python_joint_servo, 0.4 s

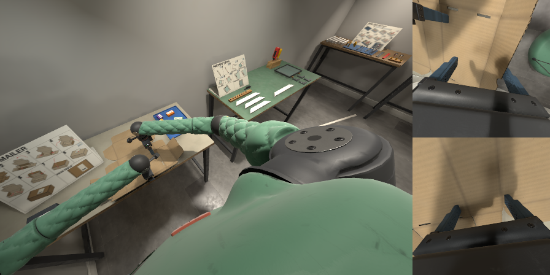R joints 48 23 -70 78 53 -83 -38, 803 -56 15, 0 0 -100, 100 -2 0, 99. L joints 47 33 -85 115 31 -85 -9, 602 18 79, 33 -1 -95, -95 2 -33, 101. Torso joints 932. Base. Camera 120 -45 844, 49 -38 -79, -60 -80 0
right.servo_j([0.842, 0.393, -1.223, 1.354, 0.916, -1.451, -0.671])
right.gripper.move(0.099)
left.servo_j([0.820, 0.576, -1.478, 2.002, 0.534, -1.478, -0.161])
left.gripper.move(0.101)
torso.move(0.932)
base.move(0.000, 0.000, 0.000)

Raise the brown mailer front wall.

right.servo_j([0.844, 0.396, -1.242, 1.349, 0.922, -1.431, -0.670])
left.servo_j([0.873, 0.552, -1.458, 1.914, 0.582, -1.443, -0.211])
left.gripper.move(0.100)
torso.move(0.931)
